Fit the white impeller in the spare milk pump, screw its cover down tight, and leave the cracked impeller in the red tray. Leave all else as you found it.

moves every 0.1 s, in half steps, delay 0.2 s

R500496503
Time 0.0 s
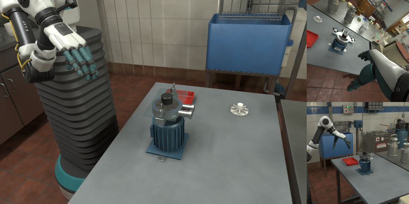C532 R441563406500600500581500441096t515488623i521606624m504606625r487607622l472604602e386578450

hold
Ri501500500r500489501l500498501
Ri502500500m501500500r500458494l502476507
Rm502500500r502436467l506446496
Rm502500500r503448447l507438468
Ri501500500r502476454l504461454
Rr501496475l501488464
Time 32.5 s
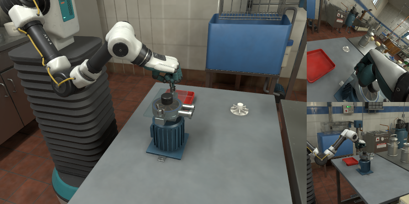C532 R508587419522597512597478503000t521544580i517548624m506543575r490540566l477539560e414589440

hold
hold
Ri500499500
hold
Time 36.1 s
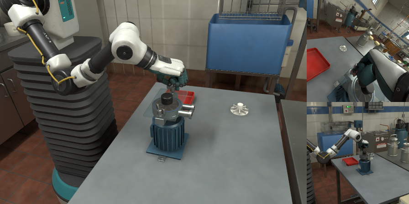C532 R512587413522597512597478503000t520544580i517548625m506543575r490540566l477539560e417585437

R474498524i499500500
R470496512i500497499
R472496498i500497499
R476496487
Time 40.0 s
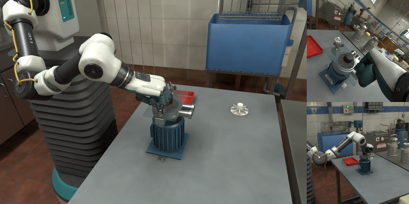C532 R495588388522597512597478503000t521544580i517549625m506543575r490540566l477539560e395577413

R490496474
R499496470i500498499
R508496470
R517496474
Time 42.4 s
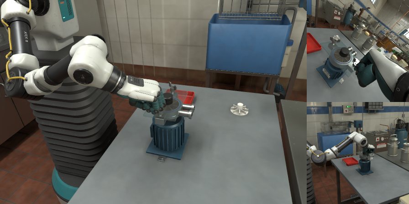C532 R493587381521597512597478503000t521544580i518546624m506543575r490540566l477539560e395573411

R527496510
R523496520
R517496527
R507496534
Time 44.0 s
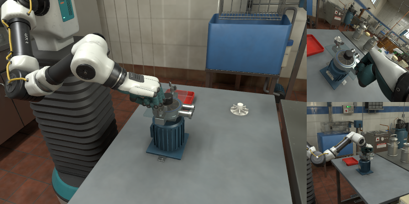C532 R493587386522597512597478503000t521544580i517548625m506543575r490540566l477539560e393576412

R497496493i499504501
R493496481
R499496474i499505501
R507496472
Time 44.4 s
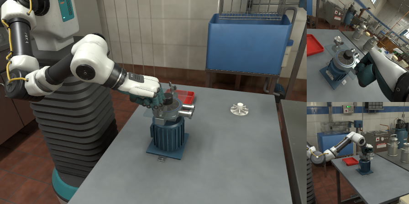C532 R492587385521597512597478503000t521544580i517548624m506543575r490540566l477539560e393575411

R515496475i499505501
R523496483i499507501
R528496493
R529496506i498508502
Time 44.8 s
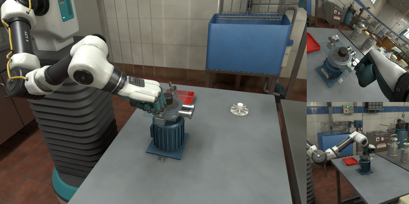C532 R494587379521597513597478503000t521544580i517547624m506543575r490540566l477539560e396573411

R524496518
R519496526i498509502
R509496533i498509502
R500496538
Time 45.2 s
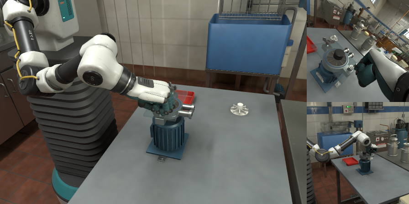C532 R499587379521597512598478503000t521544580i517548625m506543575r490540566l477539560e404573413

R490496536
R480496534
R474496524
R470496512
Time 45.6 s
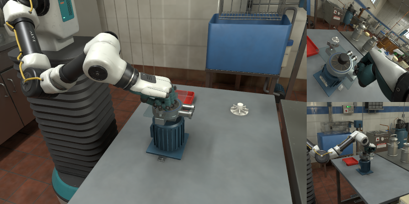C532 R500587385522597512597478503000t521544580i516553626m506543575r490540566l477539560e403576415

R471496500
R474496488i499502500
R482496480i499501500
R489496472
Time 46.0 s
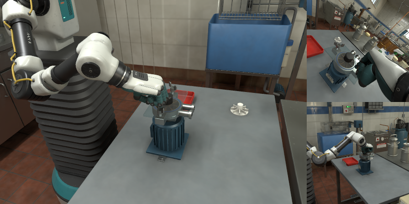C532 R494587388522597512597478503000t521544580i516555626m506543575r490540566l477539560e395577413

R497496466i500500499
R508498461i500500499
R518498472
R525496484
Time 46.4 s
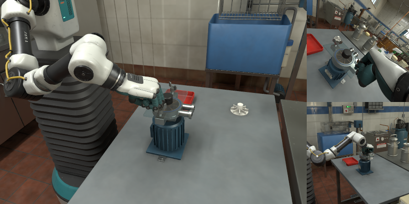C532 R492587383521597512597478504000t521544580i517550625m506543575r490540566l477539560e393574411

R528496498i499506501
R528496509
R524496517
R517496527i498507502
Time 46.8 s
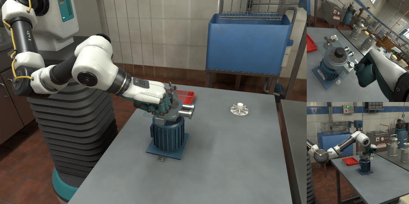C532 R497587378522597513597478503000t521544580i518546624m506543575r490540566l477539560e401573412

R507494534i498508502
R498496538i498509502
R488496536
R481498534
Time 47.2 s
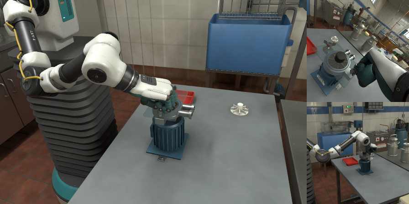C532 R500587382522597512597478503000t521544580i517549625m506543575r490540566l477539560e404574415

R473496522
R469496508i500499500
R471496496i500497499
R478498486
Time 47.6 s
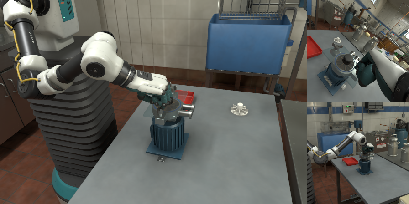C532 R497587388521597512597478503000t521544580i517552626m506543575r490540566l477539560e399577415

R485496478i500497499
R492496475i500499500
R501496473
R510496473
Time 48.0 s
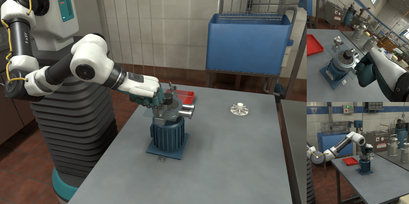C532 R492587384522597512597478503000t521544580i517548625m506543575r490540566l477539560e393574411

R517496481
R524496491
R521496497
hold
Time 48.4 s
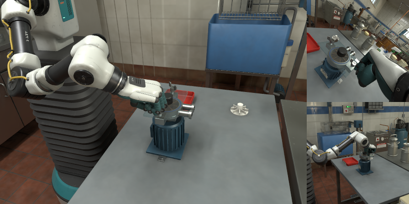C532 R494587379522597513597478503000t521544580i517548624m506543575r490540566l477539560e397573411

hold
hold
hold
R499464503
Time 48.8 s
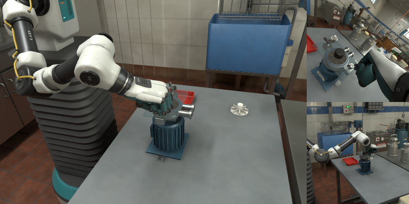C532 R497587378521597512597478503000t521544580i517548624m506543575r490540566l477539560e401573412

R500434504498496501500
R502434508493482508500
R502456514490468516500
R503476525487460519500
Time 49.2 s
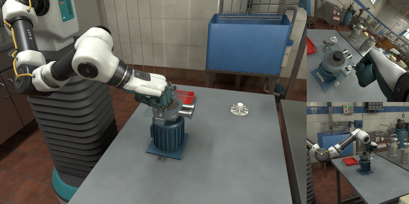C532 R497581378521597512597478505000t521544580i517548624m506543575r490540566l477539560e402570411

R503492530484460518500
R500504524484464514500
R500512518487470510500
R498510510493482508500
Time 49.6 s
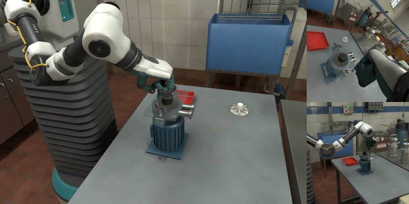C532 R497575382506600506595492532000t521544580i517548624m506543575r490540566l477539560e416564413

R498502505495492504500
hold
hold
R499496503
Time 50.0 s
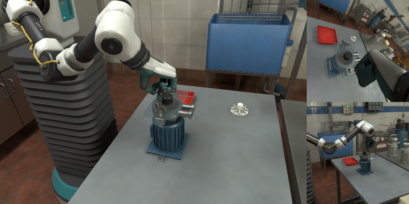C532 R497578384500600500589500546000t521544580i517548624m506543575r490540566l477539560e421562416

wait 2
Rt500500508i499509502m500500503
Rt498492529i500528504m499504521
Rt496467543i503546503m499527543l501500500
Rt495449535i506548499m500552545
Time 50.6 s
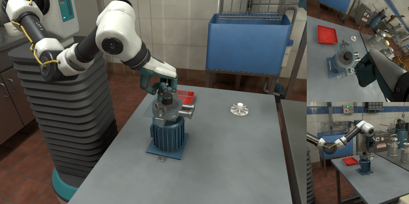C532 R497578384500600500589500546000t521544584i517550625m506543577r490540566l477539560e422562416

Rt497453517i506535496m501553529
Rt498471501i504519496m501536509
Rt499488497m501519500
hold
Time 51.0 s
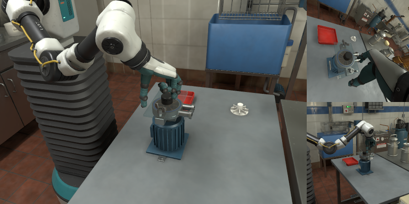C532 R497578384500600500589500546086t516495625i522599626m506593626r490540566l478539560e422562416

hold
R499498503t500514501i501487501m500488500
R499500503500498500500t500517501i500486501
R496506502500478500500t500516501i500487500m500488500
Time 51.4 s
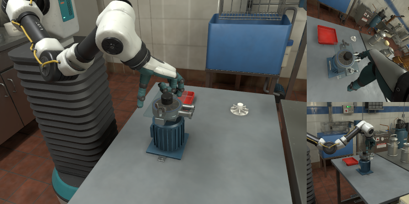C532 R497578384500600500589500546096t515488623i523605624m506606625r490540566l478539560e422562416

R496512502500462500500t500513500i500490500m500488500
R497518504500470500500t500514500i500488500m500488500
R497522504500486500500t500514500i500488500m500488500
R497522504t500512500i500489500m500488500
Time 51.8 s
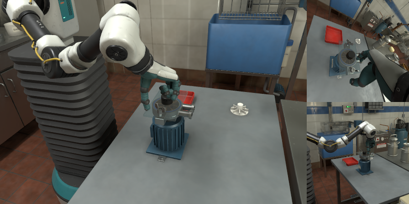C532 R497581384500600500579500561064t515508624i524587626m506588625r490540566l478539560e424559416

R499518503t500502500i500495500m500495500
R499512503t500501500i500495500m500495500
Rt500502500i500495500m500495500
R497498504i500495500
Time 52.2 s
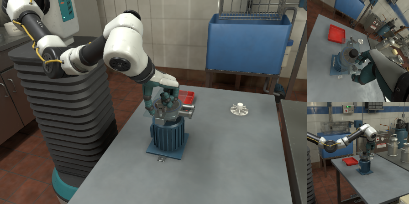C532 R497586383500600500577500563041t515519624i523575626m506576625r490540566l478539560e424560417

Rt500504500i500495500m500495500
Rt500504500i500494500m500495500
R499496503t500504500i500494500m500495500
Rt500504500i500494500m500495500
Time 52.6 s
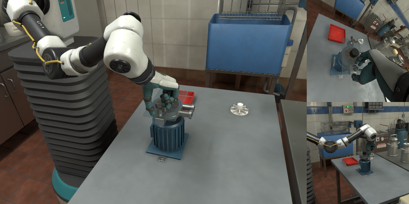C532 R497586384500600500577500563032t515522624i523569626m506570625r490540566l478539560e424560417

Rt500504500i500494500m500495500
Rt500504500i500494500m500495500
Rt500505500i500494500m500495500
Rt500505500i500494500m500495500
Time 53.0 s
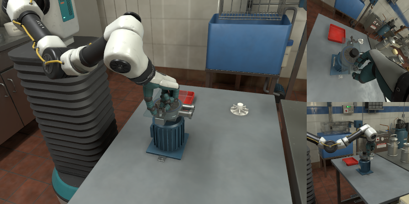C532 R497586384500600500577500563021t515527624i524562626m506564625r490540566l478539560e424560417

Rt500505500i500499500m500495500
Rt500505500m500495500
Rt500502499i500496499m500498499
Rt500507498i499493498m500497498r500501498l501501499
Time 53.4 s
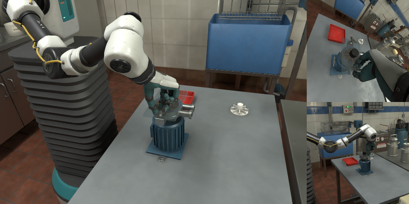C532 R497586384500600500577500563012t515532625i524558626m506560626r490540566l478539560e424560417

Rt500508497i499492498m500496497r500500497l501501497
R496492502t501510497m500494497
R496480502t501511497i498493498r500500497
R498468501i498493497m499493497r500500497l501501498
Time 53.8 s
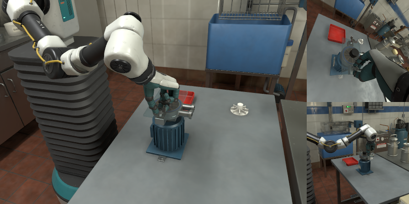C532 R497586384500600500577500563010t515533624i524556626m506559625r490540564l479540557e424560417

R499460503t502512496i498492497l501501498
R481464502t502513496r500500497l500500498
R452476505l500500498
R425496505499498498500r500501497l500500498
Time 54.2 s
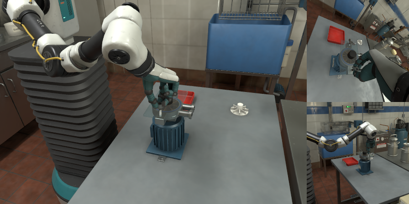C532 R497580383500600500577500563009t515533624i524556626m506559625r490540561l479540555e425558416

R409516503
R407538504500498500500r500501498l500501498
R415554507
R428568507503498501500r500501498l500501498
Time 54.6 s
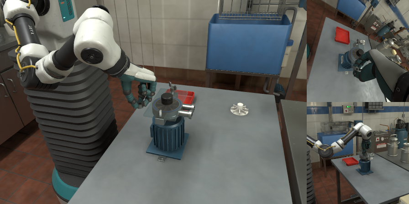C532 R480582383501600499577500564009t515533624i524556626m506559625r490541558l478540553e408565409

R438578505503496501500
R453584503
R461590503500498500500r500502499
R472594502500498500500
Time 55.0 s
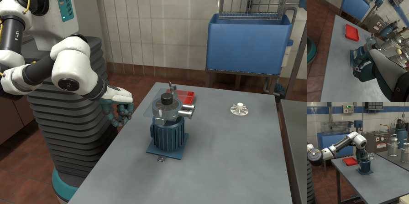C532 R466598384500600500575500566009t515533624i524556626m506559625r490542556l478541551e384568404

R481596502500498500500
R488586503500498500500
R495568503
R497550504
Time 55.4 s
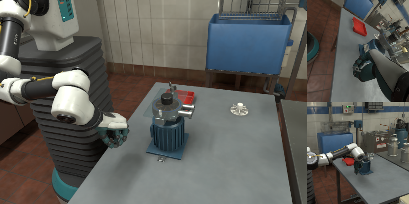C532 R460619384500600500575500567009t515533624i524556626m506559625r490543556l478541551e377573407

R499536503
R498524501
R501510502
Rt501507498i499496499m500497499
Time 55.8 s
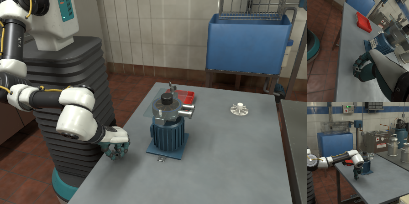C532 R460630384500600501574500567009t515533624i524556626m506559625r490543556l478541551e379578412

R499494503t500501500i500501500m500500501
Rt500498500i500502500m500502500
Rt500496500i500504500m500504500
Rt500491500i501512500m500509499r500499502l500499501
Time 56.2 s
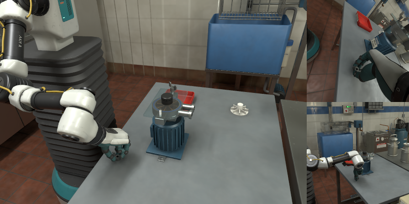C532 R460631384500600500574500567011t515532624i524557626m506560626r490543556l478541551e380578412

Ri500512500r500496504l501497503
Rt500496500i500508500r500499505l501498505
Rm501501500r500499503
R499478503r500501505
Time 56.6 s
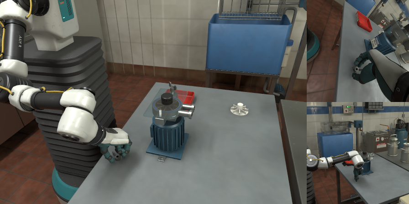C532 R460631384500600500574500567029t515524624i524568626m506568625r490541558l478539553e380578412

R499446503l500501503
R499424503496502495500
R502418504492504488500r500500502l500500503
R508414512489506481500
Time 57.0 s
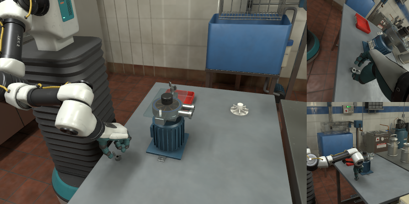C532 R460624384500600500574500567029t515525624i524569626m507568625r490541564l479540557e378577410

R518406518484510472500r500499501
R529406528482512467500r500499501
R542414538485512467500
R554422543489512472500
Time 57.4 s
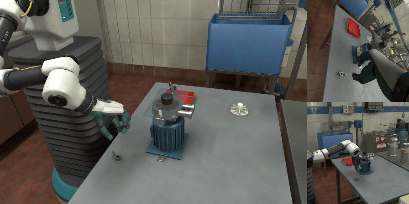C532 R463605386516598489578494562029t515525624i524569626m507568625r490541565l478539559e365564402

R563428545495514480500
R569440543500514491500
R570452540508514503500
R570460540511514510500
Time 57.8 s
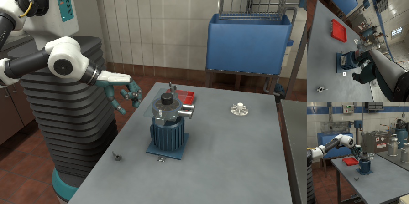C532 R476589395532593480582484555029t515525624i524569626m507568625r490540566l478539559e363561401

R573462543515512517500
R576466544518512525500
R580472548520510528500
R584478551521510530500
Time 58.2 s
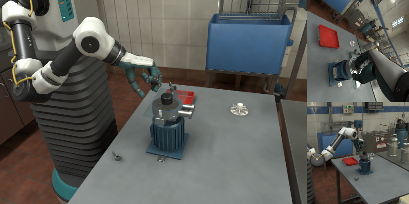C532 R491581403521597487588487545029t515525624i524569626m507568625r490540566l478539559e394580417

R567486543516508524500
R544494532506504513500
R521500517503502505500
R508498507
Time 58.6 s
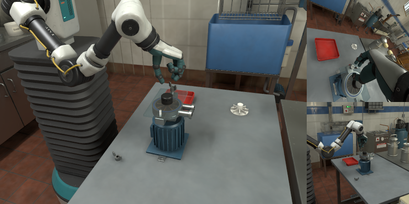C532 R507578413501600499592499538029t515525624i524569626m507568625r490540566l478539559e427575433

hold
hold
hold
R500498504
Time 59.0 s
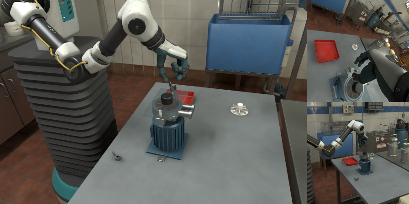C532 R508578414500600500593500538029t515525624i524569626m507568625r490540566l478539559e431573436

hold
R499496503
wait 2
R498512501500486500500i499499499
R498526501500472500500t500501500
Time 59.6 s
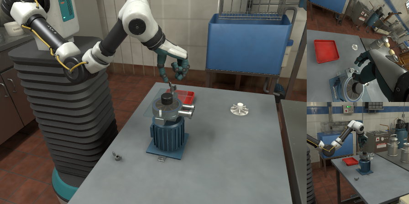C532 R509578415500600500593500538029t515525624i524569626m507568625r490540566l478539559e431573436

R498532501500480500500i500499500
R499530503t500505500i500496500m500495500
R498520505
R498506505t500505500i500495500m500495500
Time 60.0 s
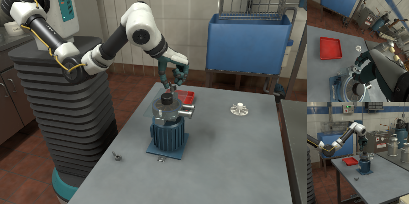C532 R509584414500600500587500550027t515526624i524568625m507568625r490540566l478539559e430573435

Rt500504500i500496500m500495500
Rt500504500i500496500m500495500
Rt500504500i500495500m500495500
Rt500504500i500495500m500499500
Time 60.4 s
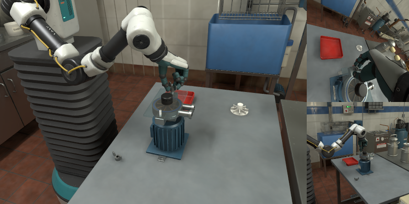C532 R509586414500600500587500550015t515531624i524562625m507561625r490540566l478539559e429575436

Rt500499500i500495500
Rt500503499i500499500m500497499
R498498501t501509498i499497499m499494498r500500499l501500499
Rt501512496i499496498m499493497r500500497l501500497
